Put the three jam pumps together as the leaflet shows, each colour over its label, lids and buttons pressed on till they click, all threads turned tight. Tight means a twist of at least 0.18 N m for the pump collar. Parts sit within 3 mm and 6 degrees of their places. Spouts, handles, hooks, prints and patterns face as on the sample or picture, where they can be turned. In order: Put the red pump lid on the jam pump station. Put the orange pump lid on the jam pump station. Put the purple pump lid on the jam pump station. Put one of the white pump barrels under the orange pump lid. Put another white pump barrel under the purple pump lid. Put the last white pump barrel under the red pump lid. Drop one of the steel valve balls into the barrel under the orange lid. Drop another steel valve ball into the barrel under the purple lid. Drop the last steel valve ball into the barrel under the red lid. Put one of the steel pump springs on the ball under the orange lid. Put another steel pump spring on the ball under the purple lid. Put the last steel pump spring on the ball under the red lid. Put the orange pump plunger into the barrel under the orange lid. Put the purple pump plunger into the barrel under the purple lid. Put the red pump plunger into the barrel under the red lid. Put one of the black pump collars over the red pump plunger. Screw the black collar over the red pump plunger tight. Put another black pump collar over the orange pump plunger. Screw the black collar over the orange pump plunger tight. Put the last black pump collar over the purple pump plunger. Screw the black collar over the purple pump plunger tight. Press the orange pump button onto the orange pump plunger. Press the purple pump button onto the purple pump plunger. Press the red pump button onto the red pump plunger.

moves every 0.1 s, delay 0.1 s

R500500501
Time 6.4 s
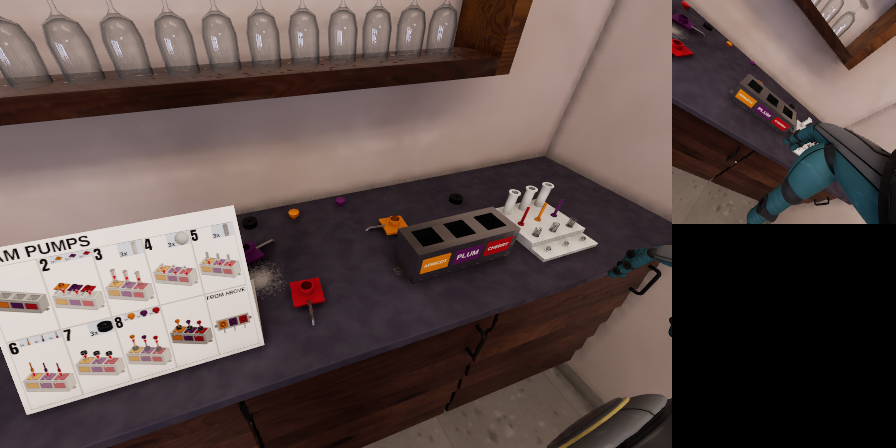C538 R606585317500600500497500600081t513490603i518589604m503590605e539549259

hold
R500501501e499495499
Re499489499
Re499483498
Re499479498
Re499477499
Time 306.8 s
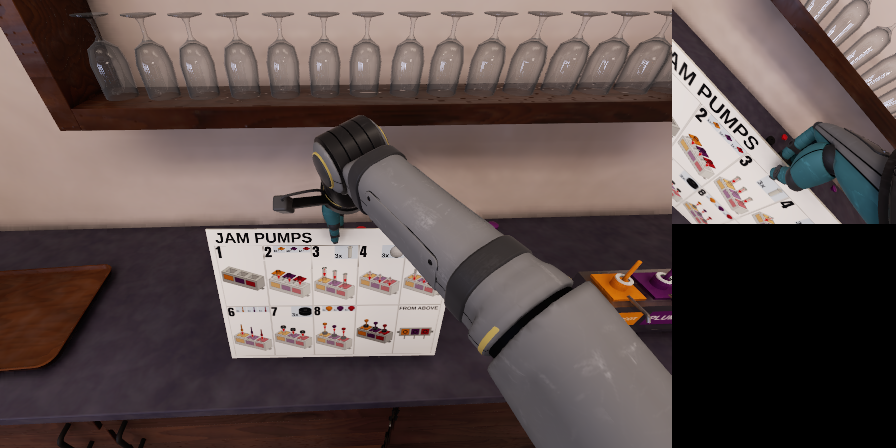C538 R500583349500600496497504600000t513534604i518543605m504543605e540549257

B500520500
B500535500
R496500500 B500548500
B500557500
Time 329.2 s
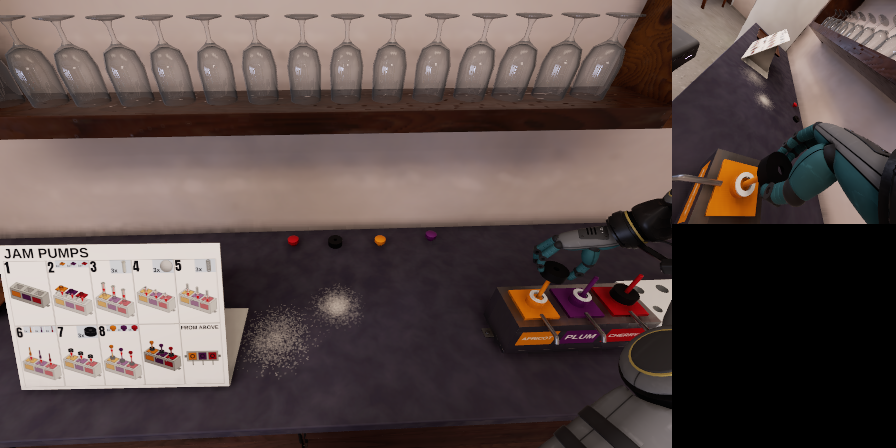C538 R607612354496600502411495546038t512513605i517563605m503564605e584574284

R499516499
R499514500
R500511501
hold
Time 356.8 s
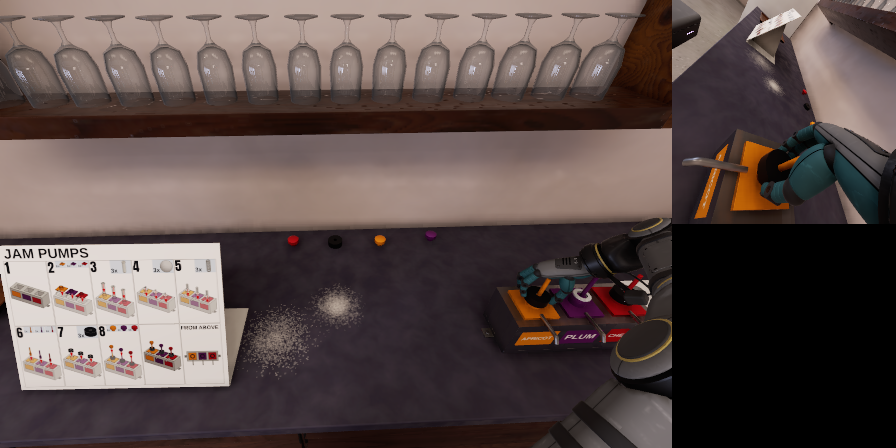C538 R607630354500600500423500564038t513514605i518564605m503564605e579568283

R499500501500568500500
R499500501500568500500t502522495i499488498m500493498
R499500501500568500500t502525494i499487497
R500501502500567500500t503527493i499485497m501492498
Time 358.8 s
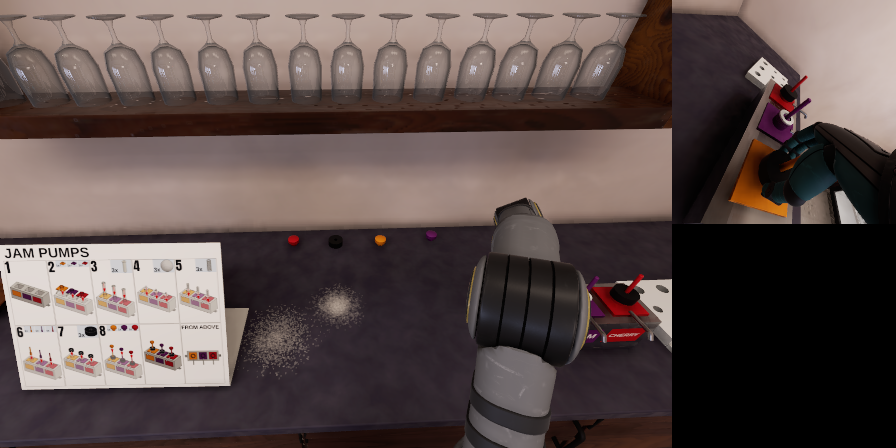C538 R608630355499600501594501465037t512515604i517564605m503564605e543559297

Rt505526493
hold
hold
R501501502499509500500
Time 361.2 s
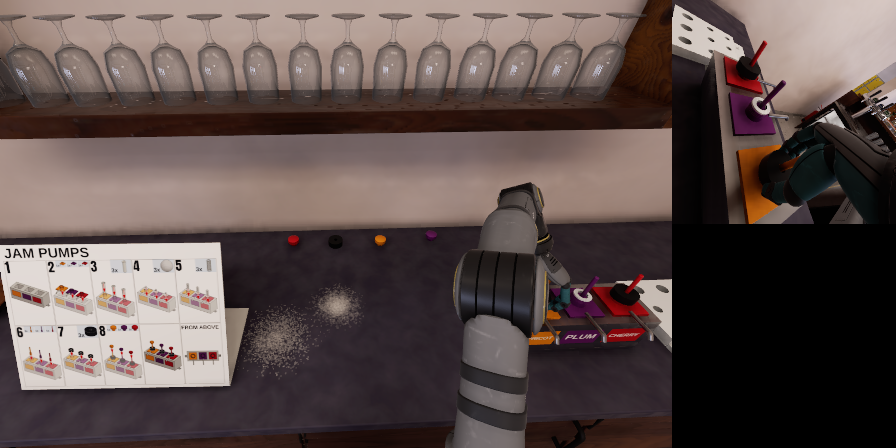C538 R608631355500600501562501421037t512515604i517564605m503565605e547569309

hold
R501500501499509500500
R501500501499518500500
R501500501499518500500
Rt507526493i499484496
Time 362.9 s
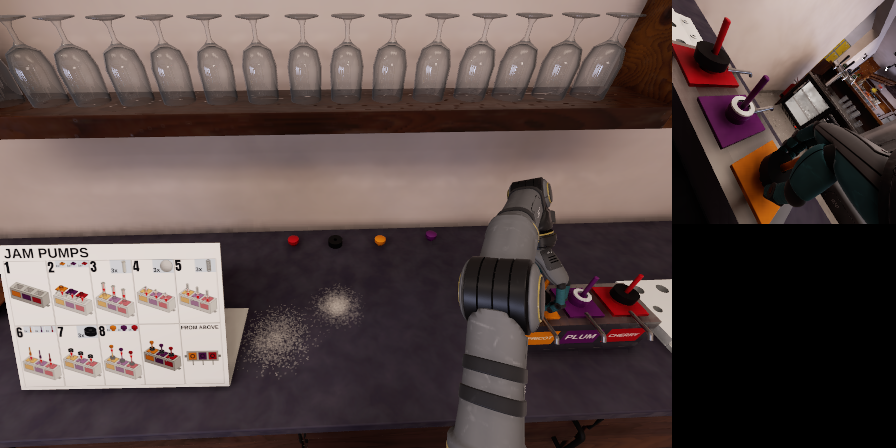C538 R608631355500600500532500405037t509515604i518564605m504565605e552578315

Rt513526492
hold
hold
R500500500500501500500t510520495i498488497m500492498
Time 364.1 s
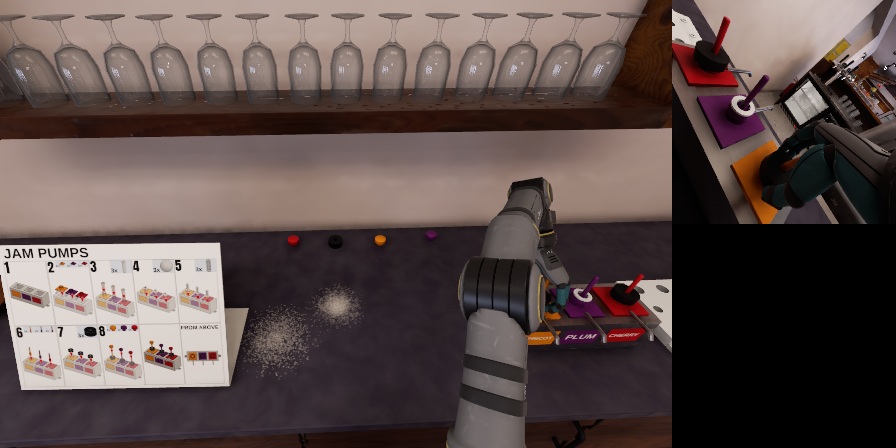C538 R608631355500600500532500405048t510509604i518569605m504571605e552578314

Rt502498500m499500500
hold
Rm500498500
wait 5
R501500500
hold
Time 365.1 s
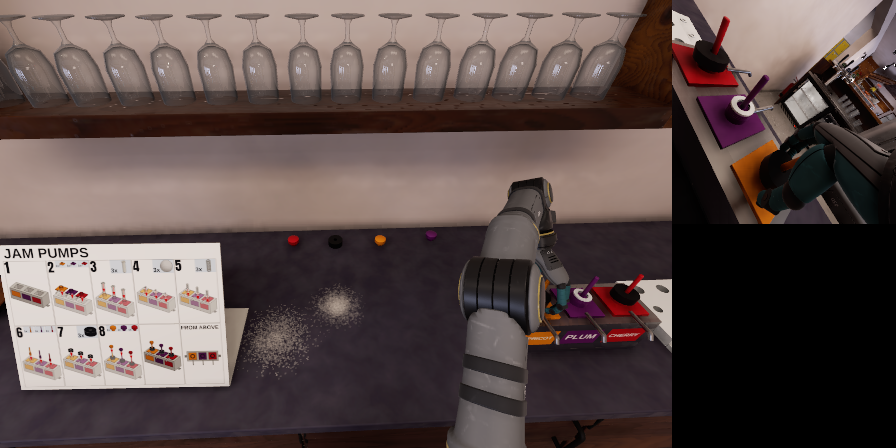C538 R608631355500600500532500405054t512506604i518573605m504573605e552578314

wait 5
R500489500t501497500i500503500m500503500
R500478500
R500465500i500502500
R499457500500499500500t500499500
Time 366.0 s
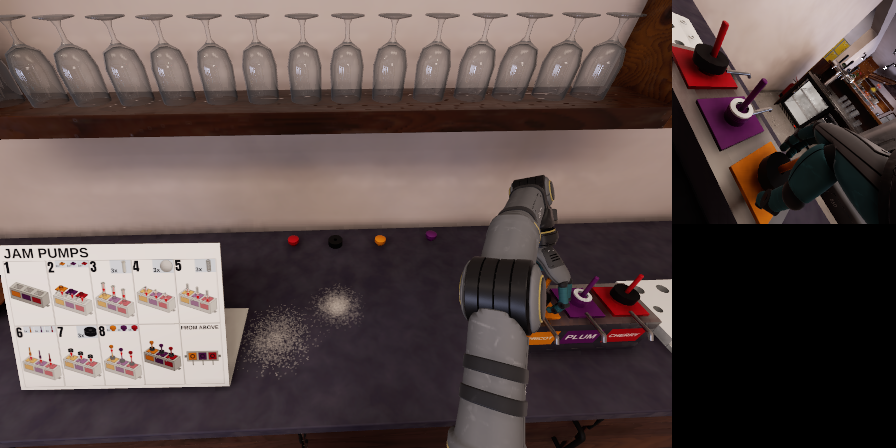C538 R608627355500600500532500405059t513504604i518575605m504575605e553577314

R497451502500495500500
R493450504499489500500
R484460509499483500500
R473473514499478499500
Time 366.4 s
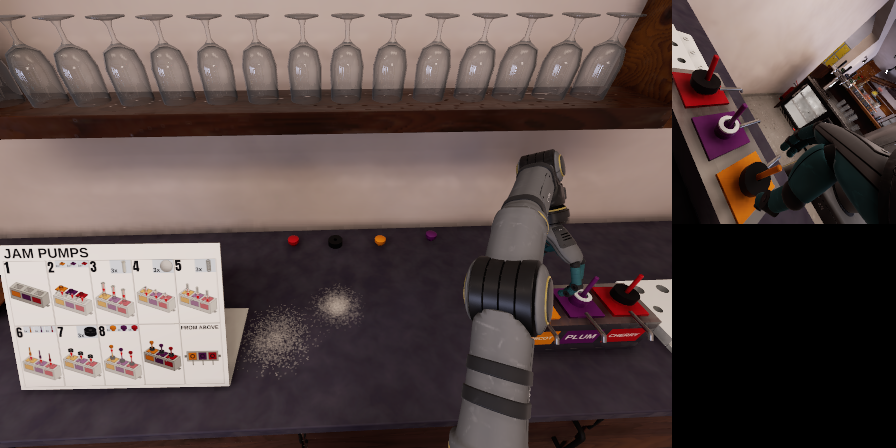C538 R607612355500600500538500407060t513503604i518575605m504575605e553575313

R464485519499476499500
R458493521500474498500
R456498523500474498500
R455500523500474498500
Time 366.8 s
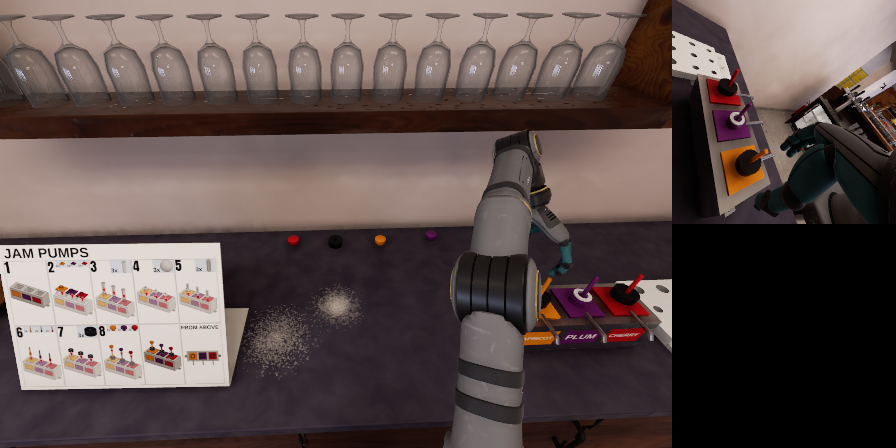C538 R596607361502600499560499420060t513503604i518575605m504575605e543570310

R455500523500474499500
R455500523499474499500
R455499523500474499500
R455500522500474498500
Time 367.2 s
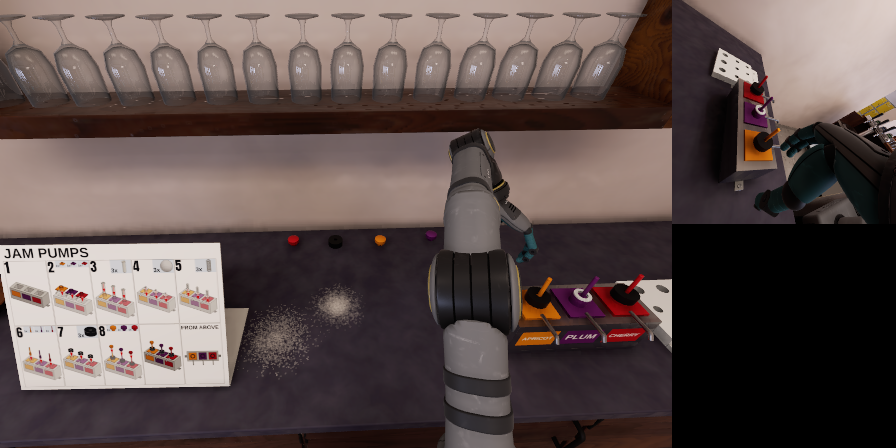C538 R582607368503600500580497440060t513503604i518575605m504575605e536566307

R455499522500474498500
R455500522500474499500
R455499523500474499500
R456500523500475499500
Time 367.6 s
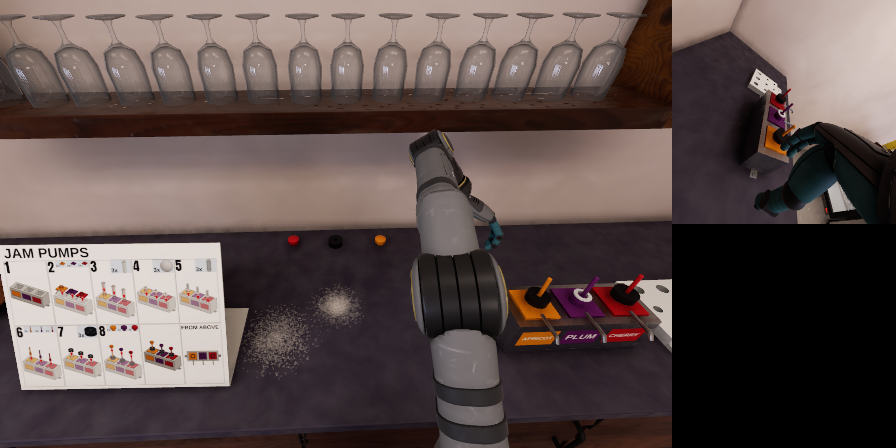C538 R568607376505600501594495465060t513503604i518575605m504575605e530565304

R455500523500475499500
R456500522499474498500
R455500523500474498500
R456500522500474498500
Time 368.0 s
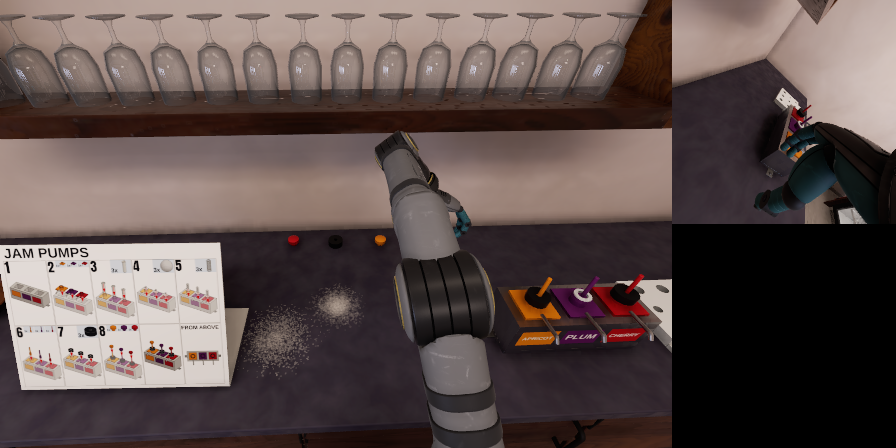C538 R554607383507600502599494492060t513503604i518575605m504575605e526565303

R455500523500474499500
R456500522500474499500
R455499523500474499500
R456499522500474499500
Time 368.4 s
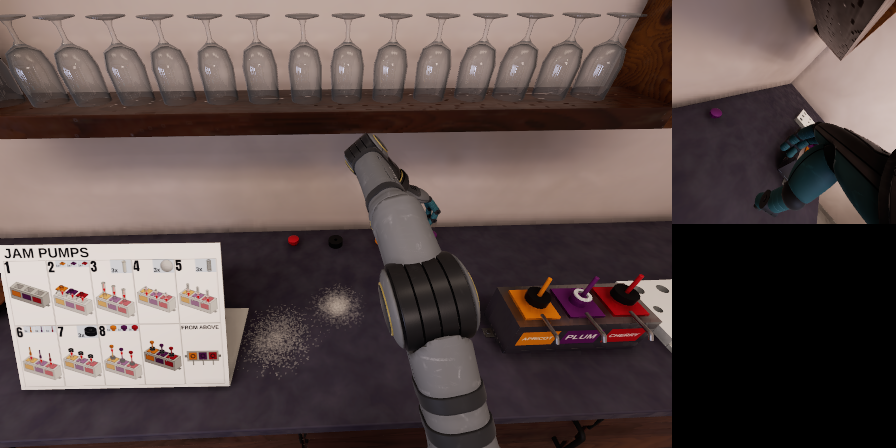C538 R540607390508600504598492520060t513503604i518575605m504575605e523566303

R456499522500474499500
R456500523500474499500
R458502523500474499500
R461506523500474499500
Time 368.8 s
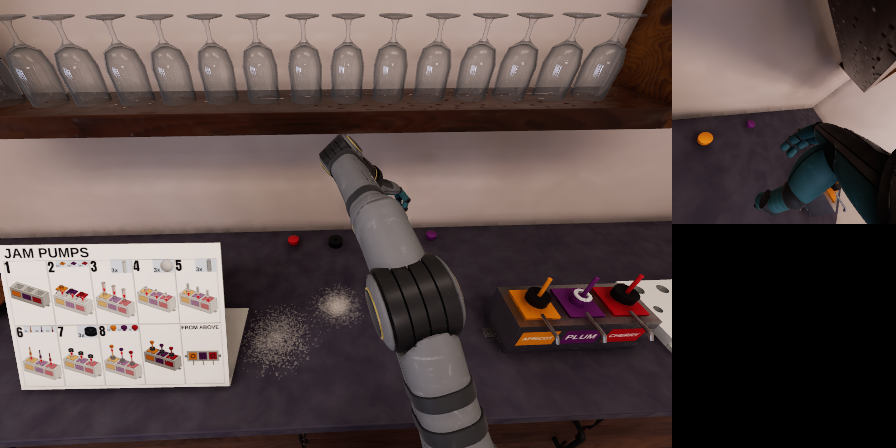C538 R527607397508600505588491547060t513503604i518575605m504575605e520568305

R466513524500474499500
R472519525501474499500
R478527525501474499500
R483533526502474500500
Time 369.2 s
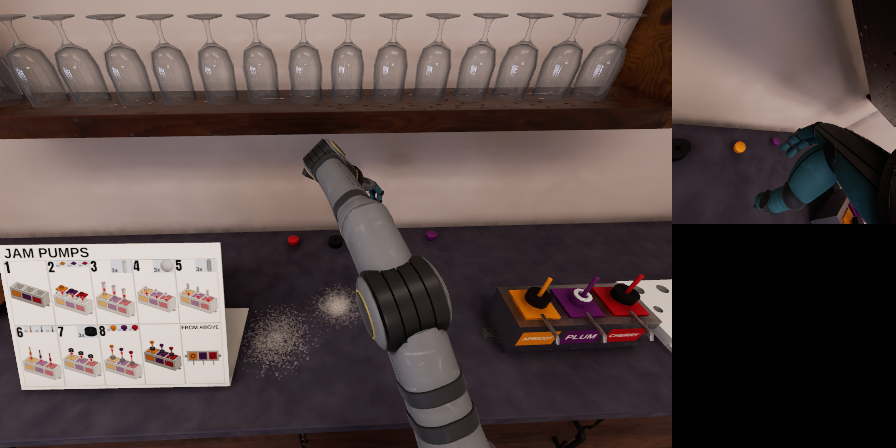C538 R516611405508599507571489569060t513503604i518575605m504575605e519571307

R486537526502474500500
R489539527502474500500
R489540527502474500500
R490540527502474500500
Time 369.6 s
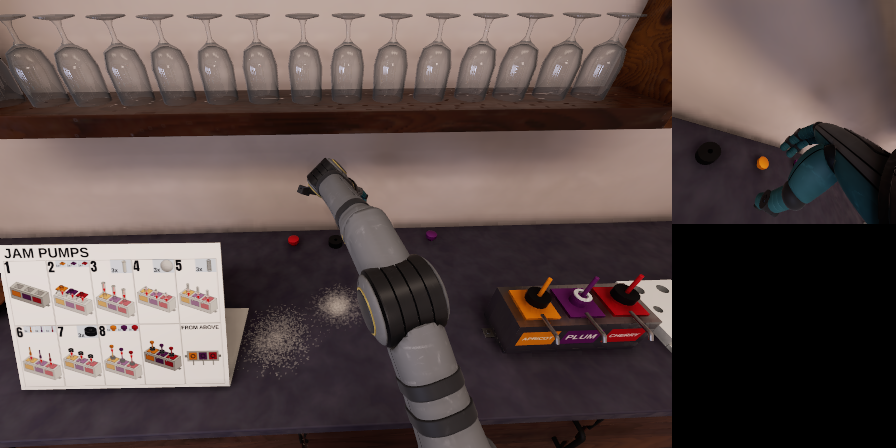C538 R511623414506599511549488586060t513503604i518575605m504575605e520574310

R489540527502474500500
R490540527502474500500
R490540526502474500500
R490539526502475500500
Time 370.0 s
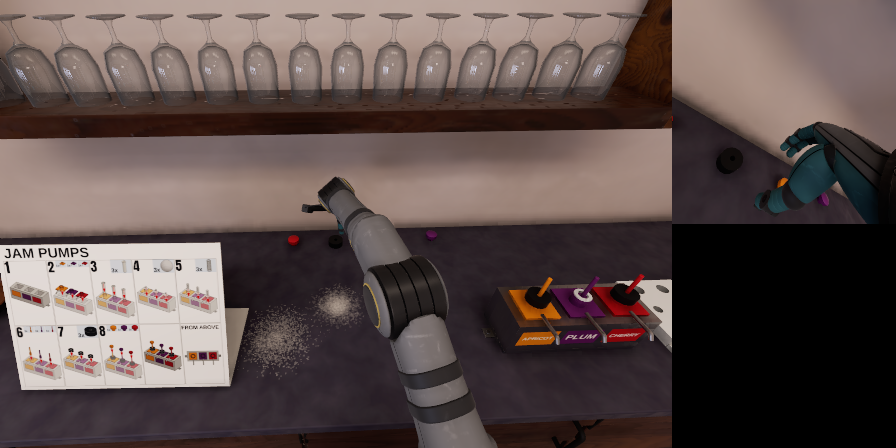C538 R507636422503599513523486596060t513503604i518575605m504575605e523580316

R491536524502477500500
R492531521501480500500
R495523517501485500500
R497516512501489501500
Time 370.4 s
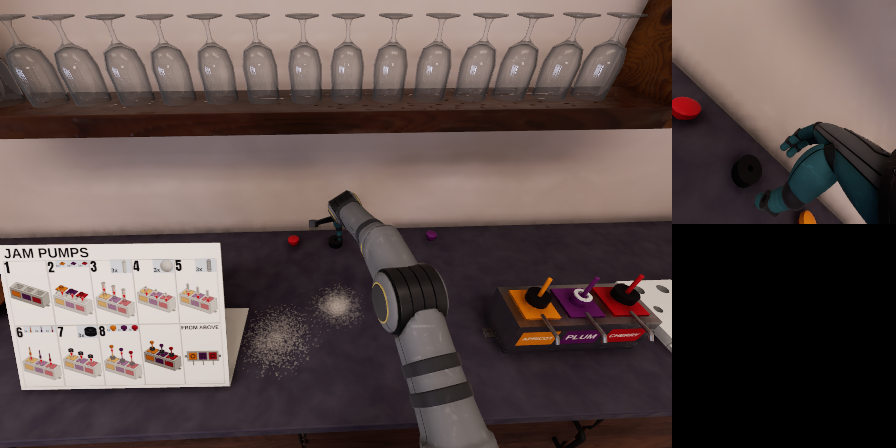C538 R504647429500599515498485599060t513503604i518575605m504575605e527592322

R499509507
hold
hold
R501500500
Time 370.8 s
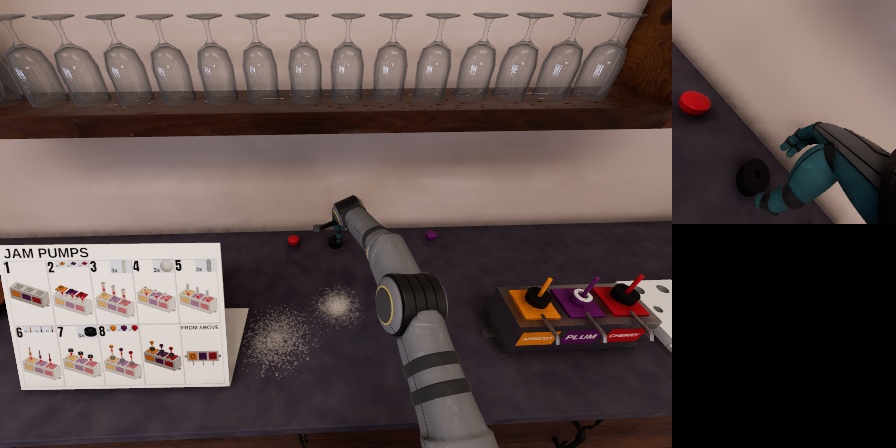C538 R503650432498599516491484598060t513503604i518575605m504575605e528595324

hold
hold
hold
hold
hold
R501499500
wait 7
R498506500
R496513501
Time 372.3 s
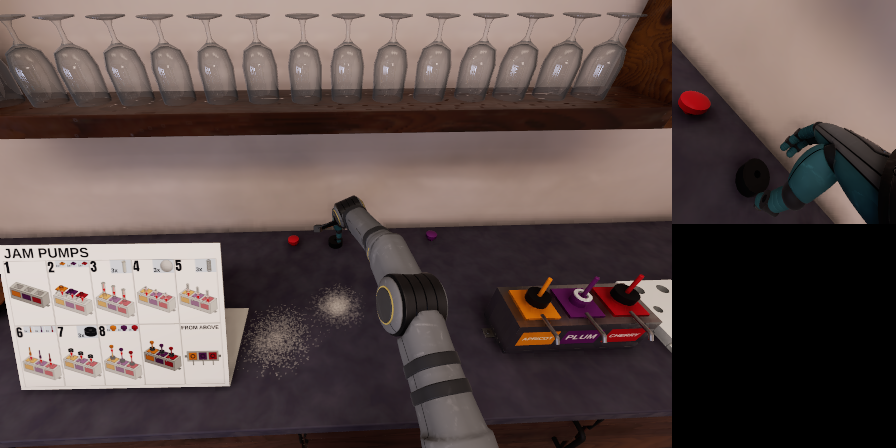C538 R503650432498599516491484598060t513503604i518575605m504575605e528595324

R495522502
R495526502
R497524502
R498519501
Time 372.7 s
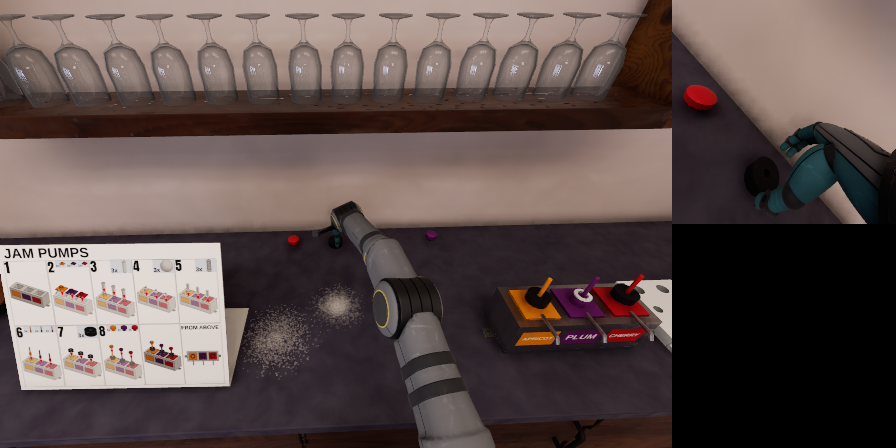C538 R501656433498599516491484598060t513503604i518575605m504575605e527600325

hold
hold
hold
Rt500504500i500496500m500497500
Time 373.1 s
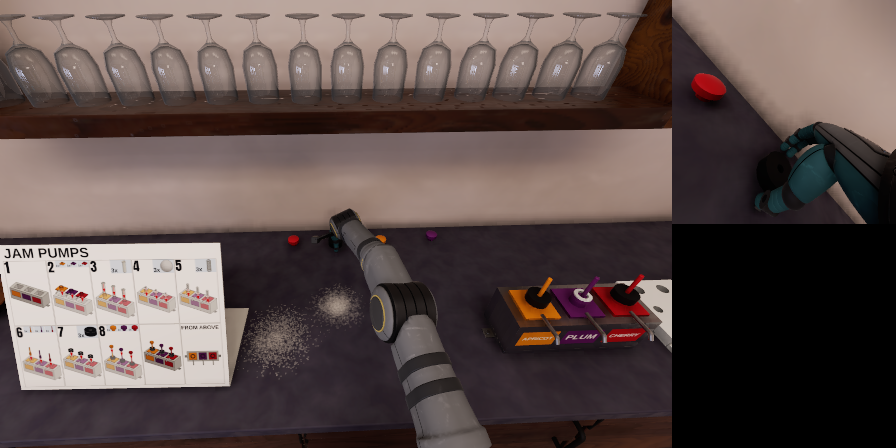C538 R501660433498599516491484598060t513503604i518575605m504575605e527602326

Rt500507500i500494500m500495500
Ri500494500
Rt500506500i500494500m500495500
Rt500505500i500495500m500495500
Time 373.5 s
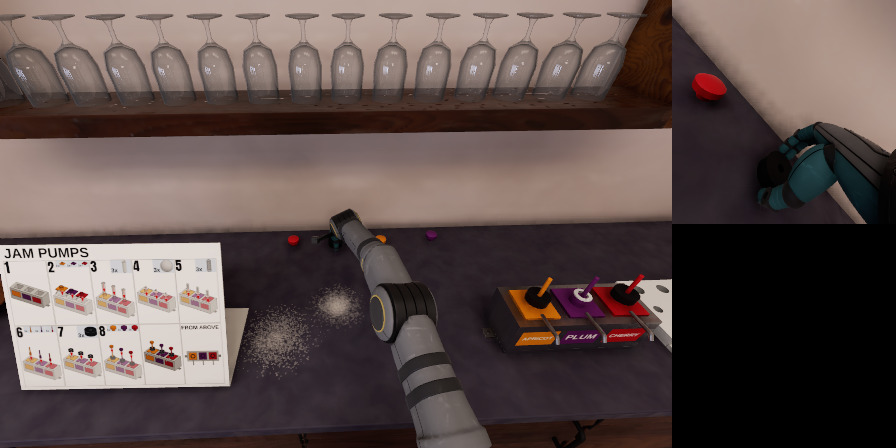C538 R501660433498599516491484598048t513509604i518569605m504570605e527602326

Rt500505500i500495500m500495500
Rt500504500i500495500m500495500
Rt500499500i501500500m500495500
Rt500499500i500501500m500495500
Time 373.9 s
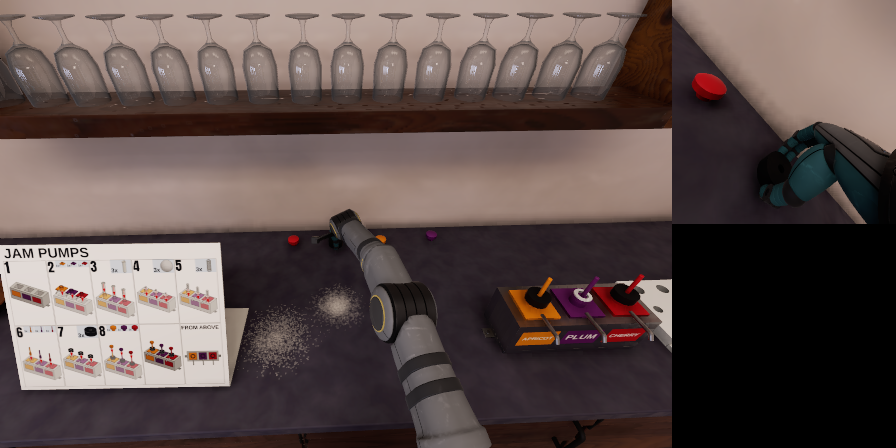C538 R501660433498599516491484598041t513511604i518565605m504565605e527602326

Rt500504500i500498500m499500500
Rt500511499i499494499m500500499
Rt501516498i500491499m500498499
Rm500496499
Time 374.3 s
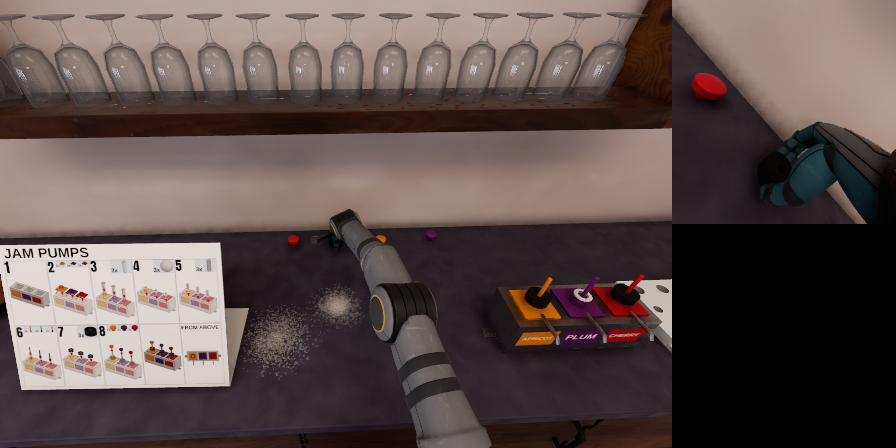C538 R501660433498599516491484598039t513513604i518564605m503565605e527602326

Rt501514498i500491499m500494499
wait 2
R501490500
R501480499500499500500
R504472493500493500500
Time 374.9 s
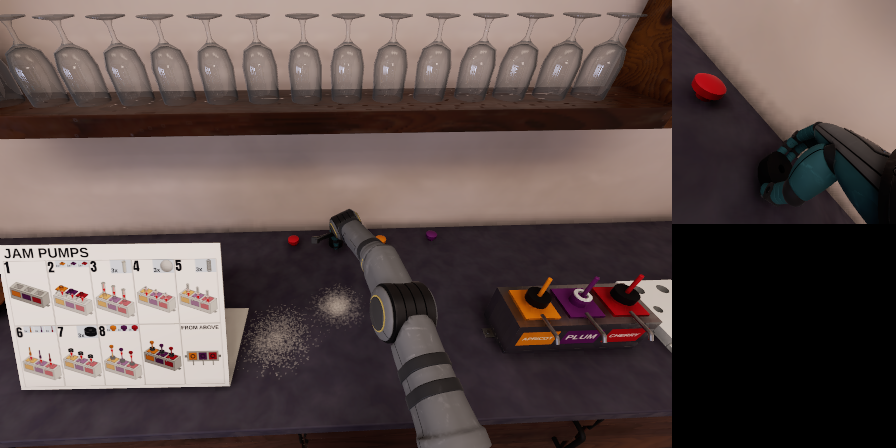C538 R501659433498599516491484598038t513513604i518564605m503565605e527601325

R507471486500486500500
R509474480500480500500
R510478476500476500500
R510481475500474500500
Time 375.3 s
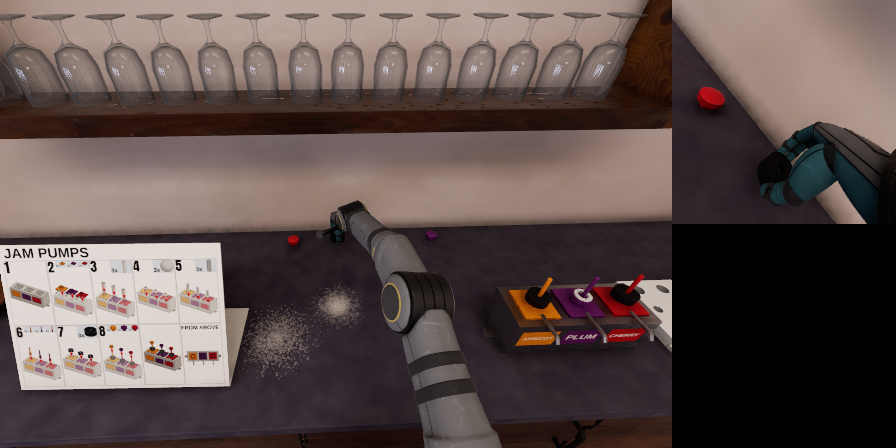C538 R503651429496599515478484596038t513513604i518563605m503565605e535590323

R510482475500473500500
R510482475500473500500
R511482475500473500500
R511482475500474501500e542503493
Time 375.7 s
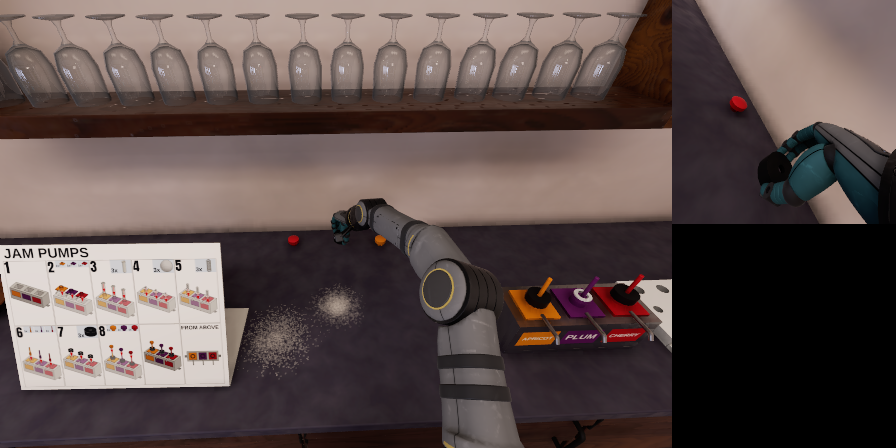C538 R505646421493599514452484586038t513513604i518563605m503565605e549586320

R511483475500474501500e537506494
R511483475500473501500
R512483475500473501500
R512484475499473501500
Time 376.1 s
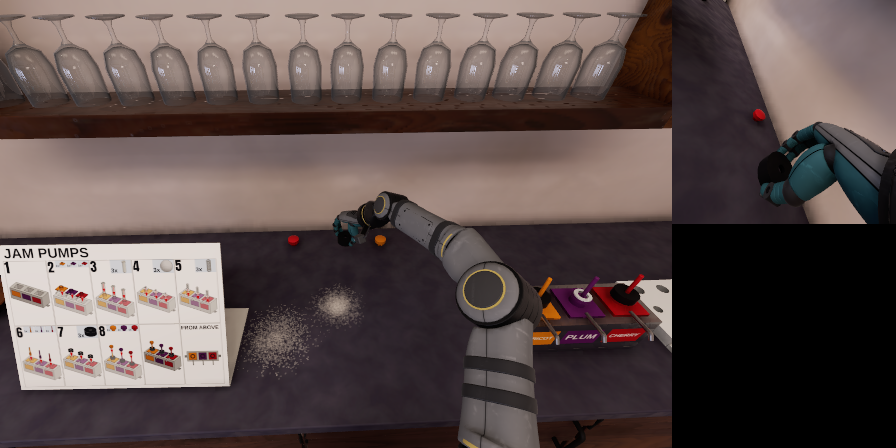C538 R508641413489599511429484569038t513513604i518563605m503565605e560588318

R512484475499474500500
R511484475499474500500
R511484475500474500500
R511484475500474500500
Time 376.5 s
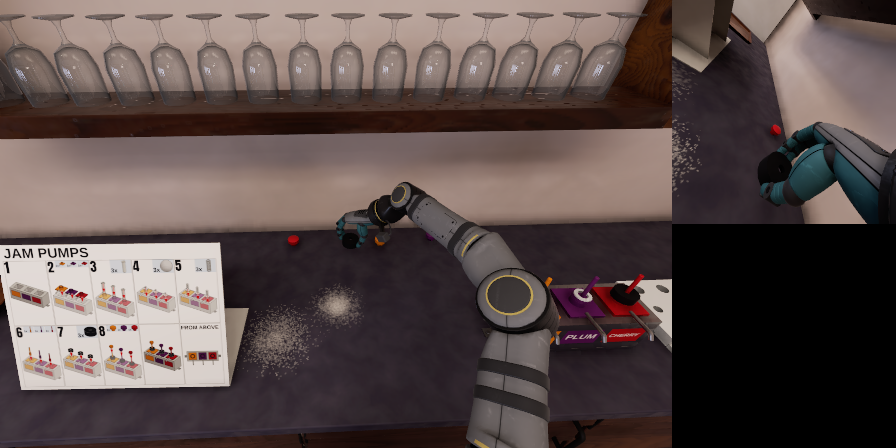C538 R512636405486599507413484546038t513513604i518563605m503565605e564589317

R510484476500473501500
R510484476499473500500
R510484476499474500500
R510484475499474500500
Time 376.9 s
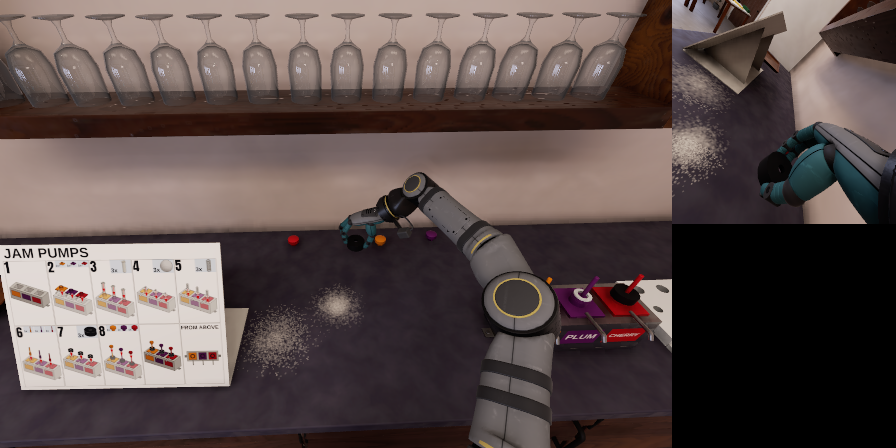C538 R515631397485599503403484519038t513513604i518563605m503565605e564591317

R510484475500474500500
R509485477500476500500
R509488481500479500500
R507491485499484500500
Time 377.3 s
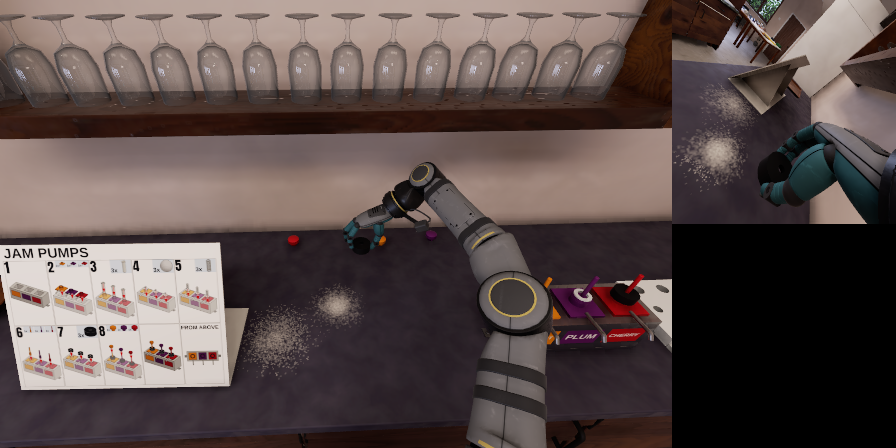C538 R517626390484599499402484493038t513513604i518563605m503565605e563592318

R504493489499489500500
hold
R501498497500497500500
R501499499t500514498i499491498m501495499
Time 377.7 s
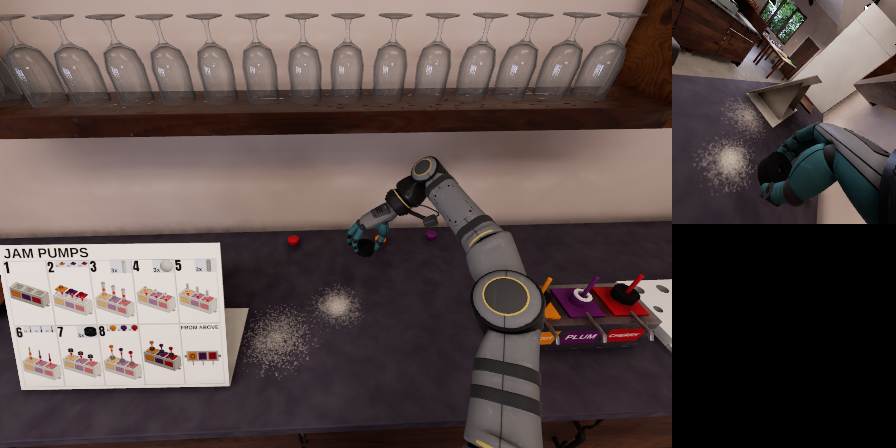C538 R519624386484599497403484481038t513513604i518563605m503565605e561592319

hold
hold
hold
B499495500
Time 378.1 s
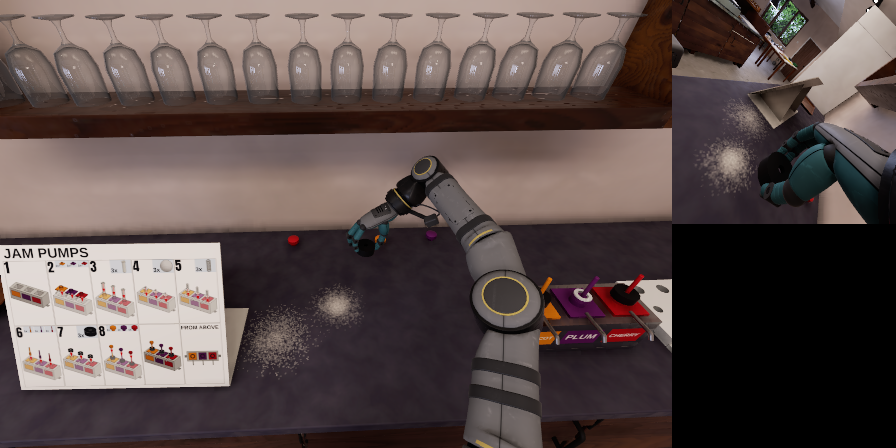C538 R519624386485599497403484480038t512513604i518563605m504564605e561592319

B497486500
B495475500
B494465500
B492456501
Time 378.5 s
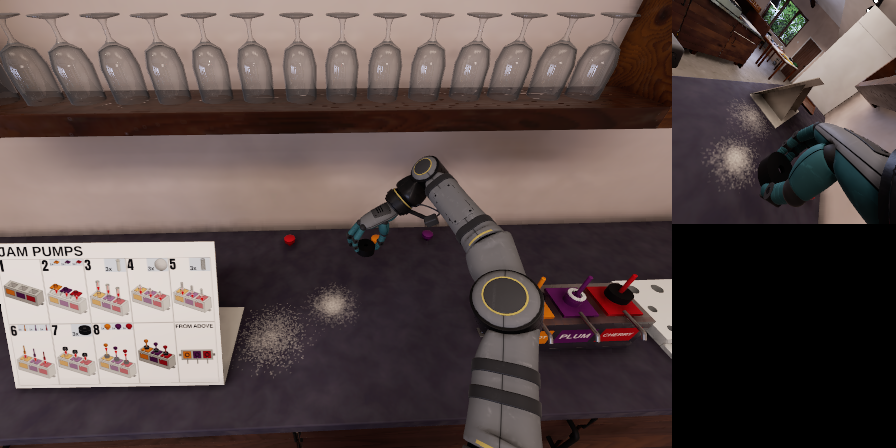C538 R519624386485599497403484480038t512513604i518563605m504564605e564592319

B490448501
B489442500
B488436500
B487432501
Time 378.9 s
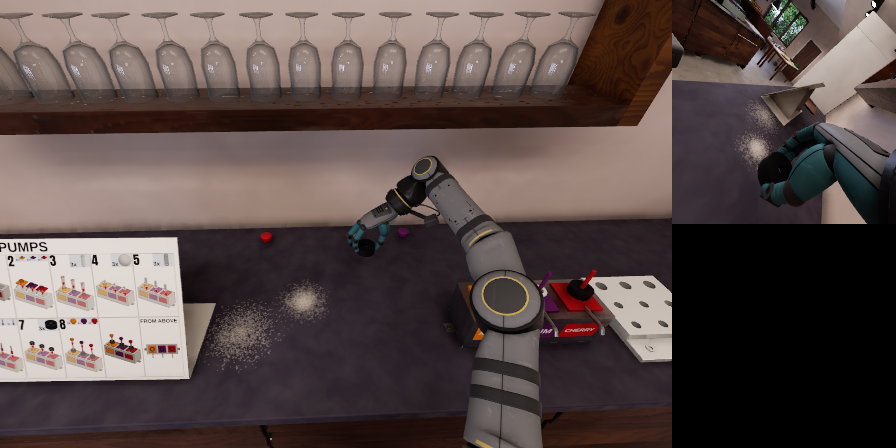C538 R519624386485599497403484480038t512513604i518563605m504564605e565592319

B487430501
B487429500
B487430500
B487432501
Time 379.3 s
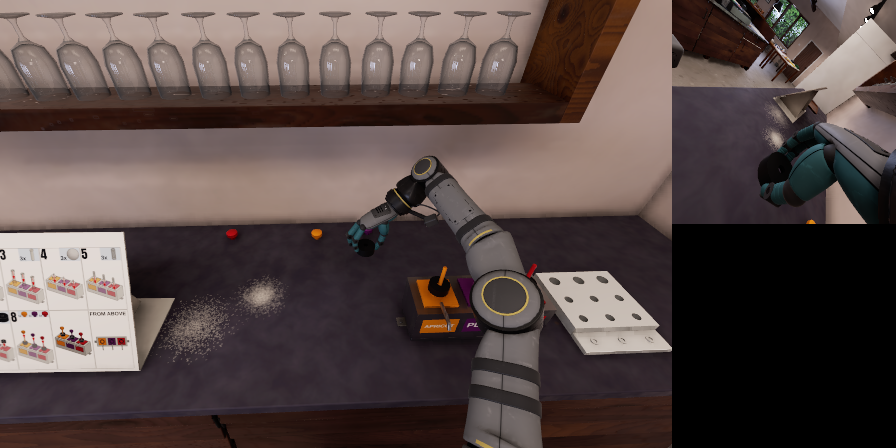C538 R519624386485599497403484480038t512513604i518563605m504564605e565592319

B488437501
B489442501
B490449500
B492457500
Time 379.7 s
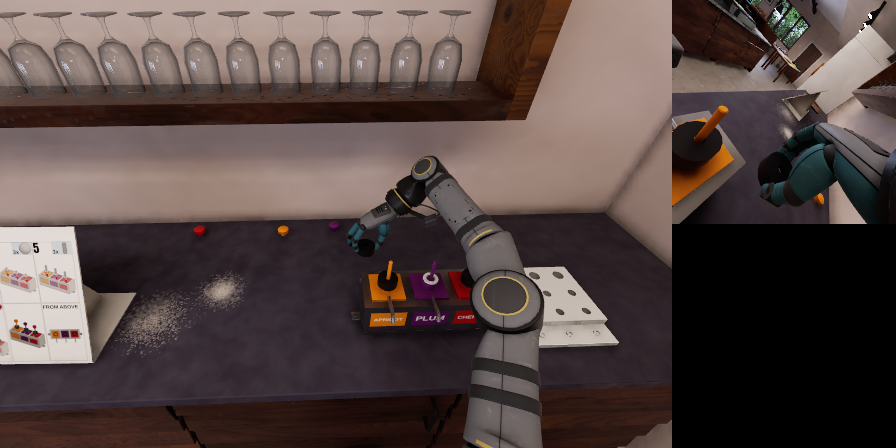C538 R519624386484599497403484480038t512513604i518563605m504564605e563592319

B494466500
B496476500
B497486500
hold
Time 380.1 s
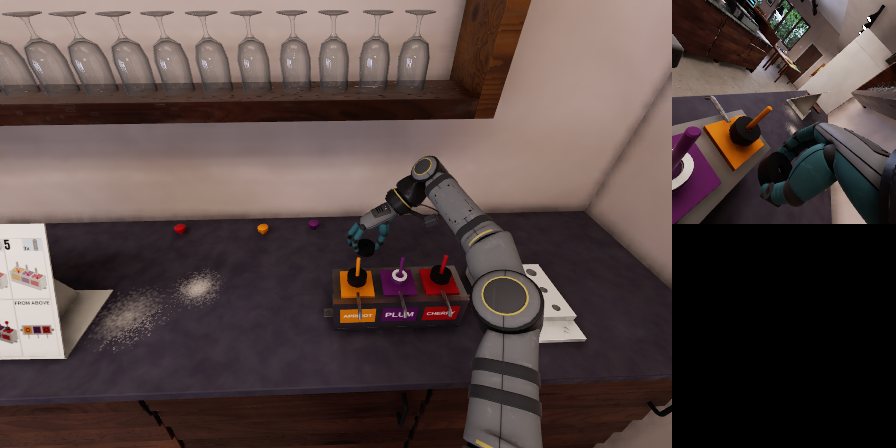C538 R519624386484599497403484480038t512513604i518563605m504564605e561592319

hold
hold
hold
hold
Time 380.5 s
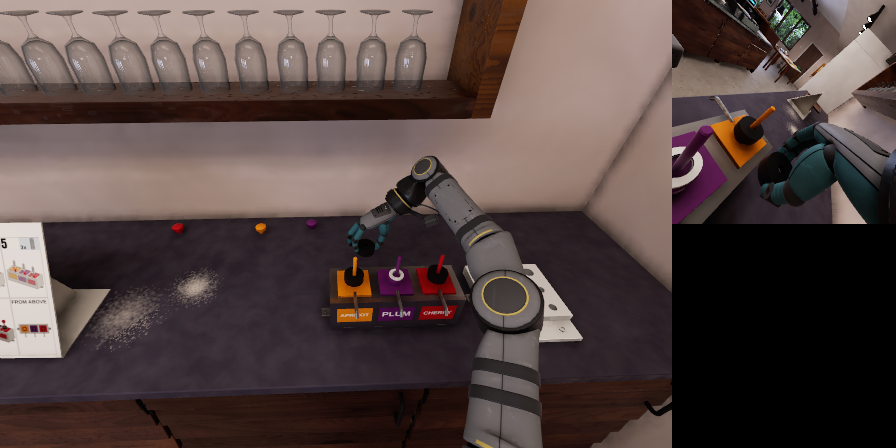C538 R519624386485599497403484480038t512513604i518563605m504564605e561592319

R502491498
R504481496
R507466493
R510455490t502515498i499492499
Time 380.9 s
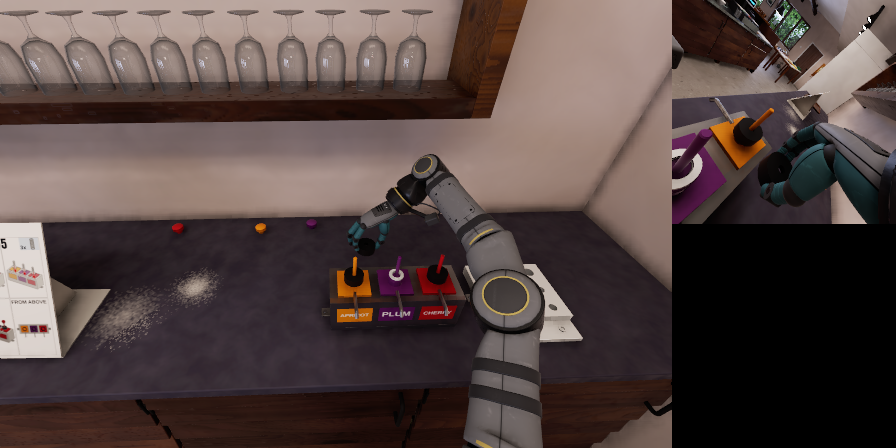C538 R519621385484599497403484480038t512513604i518563605m504564605e561590318

R517449484
R523451477
R533464469
R537481463
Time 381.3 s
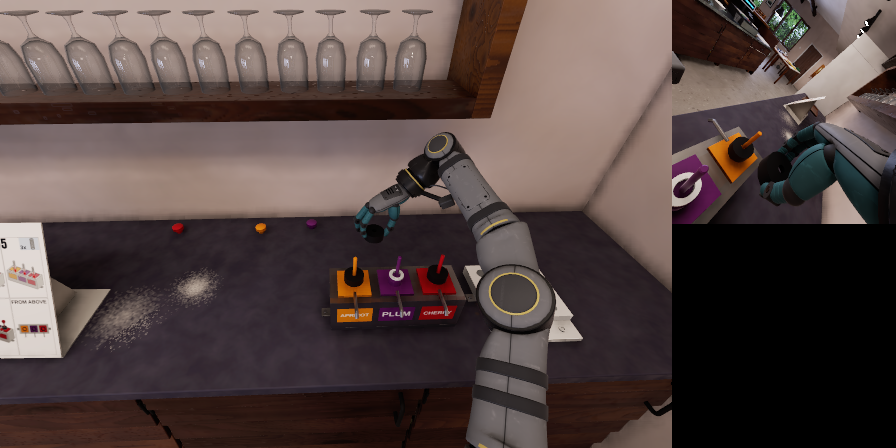C538 R525606380485599497403484480038t513513605i517564605m504565605e564583314

R534503467
R526518474
R515523485
R508521492
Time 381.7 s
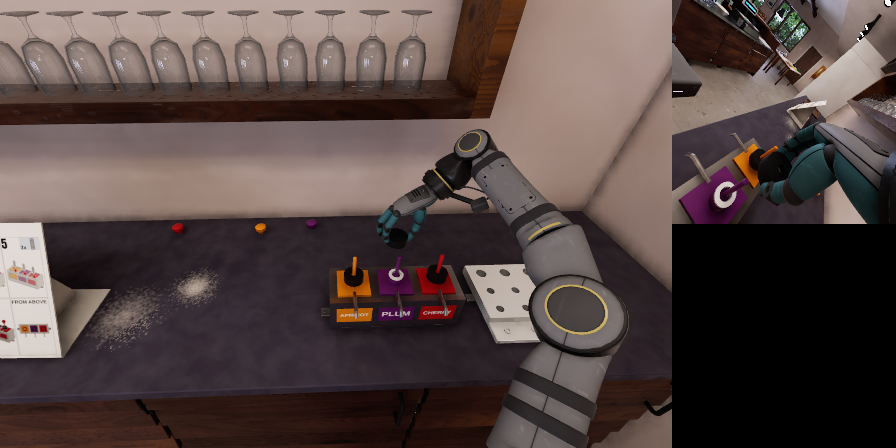C538 R534606371485599497403484480038t514513605i517564605m504565605e575579304

hold
R501507499t500514497
hold
hold
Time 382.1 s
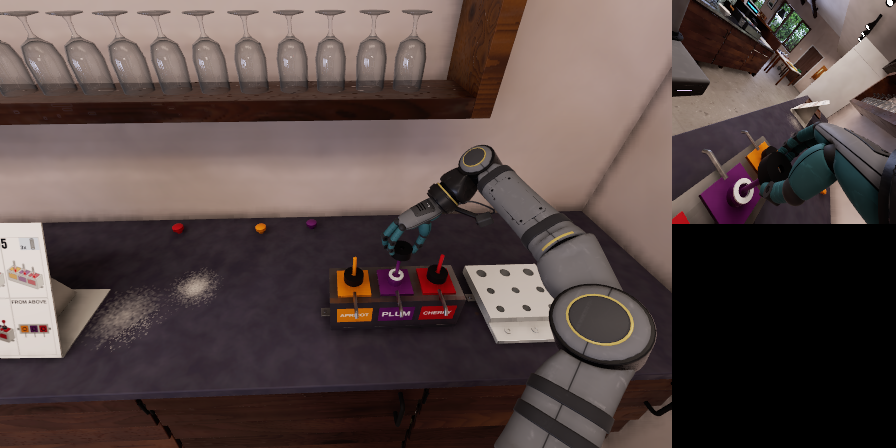C538 R536611369484599497403484480038t513513604i517564605m504565605e576580302

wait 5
R500500501
hold
hold
hold
